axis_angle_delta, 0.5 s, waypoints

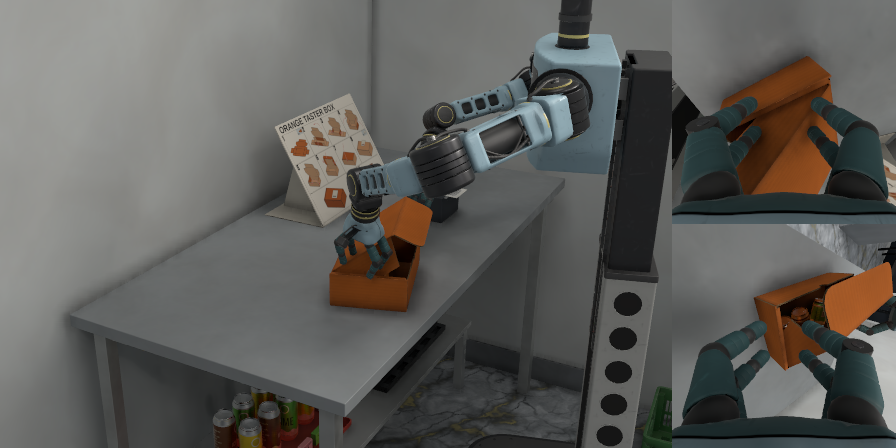R 374 -170 153, 12 62 -77, 8 77 63, 36, tips 19 -25 131, 19 26 131, -19 25 131, -19 -25 131. L 457 137 115, 10 -29 -95, 91 -37 21, 55, tips 19 36 131, 19 -35 131, -19 -35 131, -19 36 131. Base. Camera 127 1829 922, 21 -90 -38, -98 -22 0

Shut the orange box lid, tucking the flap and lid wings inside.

right position: -5.4 9.2 5.0; rotation: -0.95 0.15 0.28 24.0; gripper: 3.5; thumb: 0.0 0.0 0.0; middle: 0.0 0.1 0.0; ring: 0.0 0.0 0.0
left position: 0.0 0.1 -0.2; rotation: 0.71 0.68 0.20 0.9; gripper: 5.5; thumb: 0.0 0.0 -0.1; index: 0.0 -0.1 0.0; middle: 0.0 0.2 0.0; ring: 0.0 -0.8 0.0
base: 0.0 0.0 0.0
